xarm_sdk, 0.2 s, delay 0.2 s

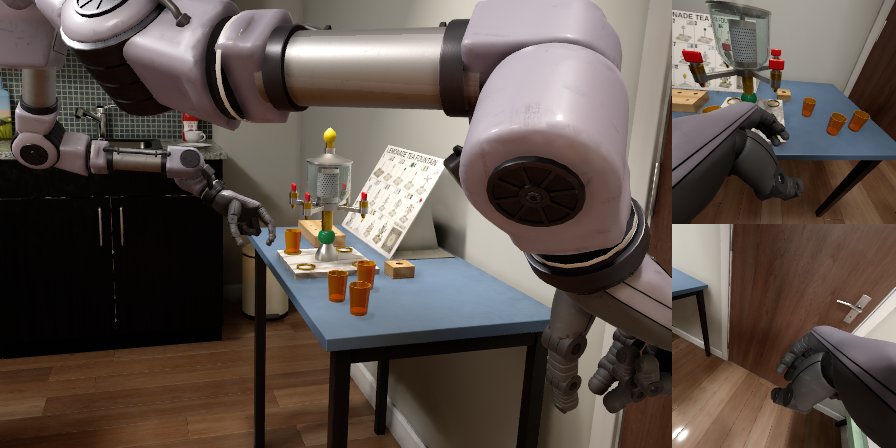R 467 -707 236, 3 26 -96, 100 2 4, 19, tips 14 30 125, 22 64 125, 5 63 125, -11 40 66, -27 38 60. L 431 319 97, 13 -64 -76, -98 -21 0, 58, tips 15 -11 125, 24 -83 126, 5 -83 125, -11 -40 66, -27 -38 60. Base. Camera 160 -1033 440, 32 92 -21, 95 -32 3
right.set_servo_cartesian([467.3, -706.5, 236.2, 177.6, -15.2, 91.7])
right.set_gripper_position(166)
right.move_thumb(14.4, 29.8, 124.6)
right.move_index(22.0, 63.9, 125.2)
right.move_middle(5.0, 63.2, 125.4)
right.move_ring(-11.3, 40.2, 66.0)
right.move_little(-27.1, 37.8, 59.7)
left.set_servo_cartesian([431.0, 319.2, 96.8, 179.9, -40.5, -78.1])
left.set_gripper_position(509)
left.move_thumb(14.9, -10.5, 124.5)
left.move_index(23.8, -83.1, 125.6)
left.move_middle(5.0, -83.0, 125.3)
left.move_ring(-11.3, -40.2, 66.0)
left.move_little(-27.1, -37.8, 59.7)
base.move(0.0, 0.0, 0.0)

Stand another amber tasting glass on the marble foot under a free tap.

right.set_servo_cartesian([467.4, -706.6, 236.3, 177.6, -15.2, 91.7])
left.set_servo_cartesian([473.0, 230.2, 89.5, 179.9, -40.6, -85.1])
left.set_gripper_position(514)
left.move_thumb(15.0, -10.6, 124.5)
left.move_index(23.8, -83.3, 125.6)
left.move_ring(-11.3, -40.2, 66.1)
left.move_little(-27.4, -38.0, 59.4)
